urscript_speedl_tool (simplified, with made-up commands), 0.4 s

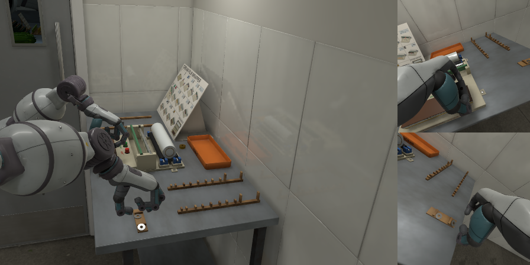R -135 605 828, 0 100 -1, 95 0 30, 19, tips 24 31 133, 25 86 135, 9 54 93. L -303 583 1195, 8 96 -28, -95 0 -30, 28, tips 24 -25 136, 25 -90 136, 9 -56 78. Base. Camera 1476, 2 39 92, 100 -5 0

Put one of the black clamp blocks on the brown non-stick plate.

right: speedl(in_tool([0.000, 0.000, 0.000, 0.00, 0.00, 0.00]), a=5)
right: rq_move(214)
right: set_thumb([0.000, 0.000, 0.000])
right: set_index([0.000, 0.000, 0.000])
right: set_middle([0.000, 0.000, 0.000])
left: speedl(in_tool([-0.006, 0.000, 0.023, 0.00, 0.00, 0.00]), a=5)
left: rq_move(228)
left: set_thumb([0.000, 0.000, 0.000])
left: set_index([0.000, 0.000, 0.000])
left: set_middle([0.000, 0.000, 0.000])
set_base([0.000, 0.000, 0.000])
